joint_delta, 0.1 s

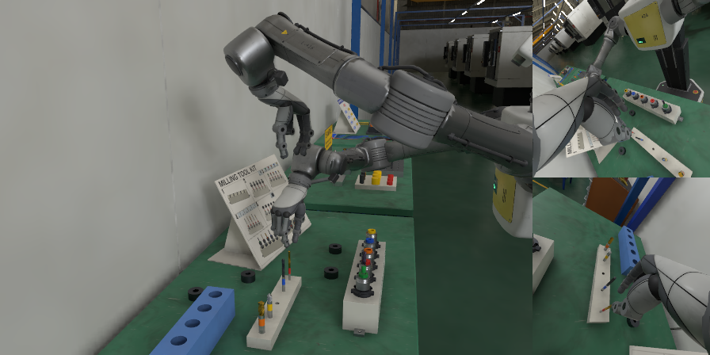R joints 69 27 -61 96 66 -63 14, 651 100 146, -1 0 -100, 42 91 0, 10, tips 16 32 134, 17 69 135, 7 47 80, -11 44 71. L joints 97 65 -65 77 142 -104 -72, 610 262 425, 0 0 -100, 51 86 0, 32, tips 15 -27 134, 26 -75 136, 7 -75 135, -11 -43 71. Torso joints 764. Base. Camera 398 1244 627, 26 -93 -25, -97 -26 -2

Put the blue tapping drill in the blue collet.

R480494490479484522480499t500500500i499500500m500499500r500500500 L500500500500500500500501t500500500i500499500m500500500r500500499 B500500500
